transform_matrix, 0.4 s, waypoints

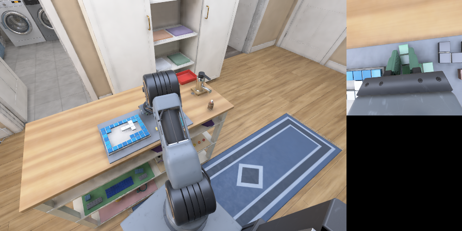R 623 -212 837, 69 -11 -72, -15 -99 0, 22. Base. Camera -1 113 1514, 50 -45 -74, -67 -74 0
matrix: 0.711 -0.151 0.687 0.623 -0.108 -0.988 -0.107 -0.212 0.695 0.002 -0.719 0.837; gripper: 0.022
base: 0.000 0.000 0.000

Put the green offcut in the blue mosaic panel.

matrix: 0.718 -0.016 0.696 0.614 -0.010 -1.000 -0.013 -0.199 0.696 0.002 -0.718 0.886; gripper: 0.012
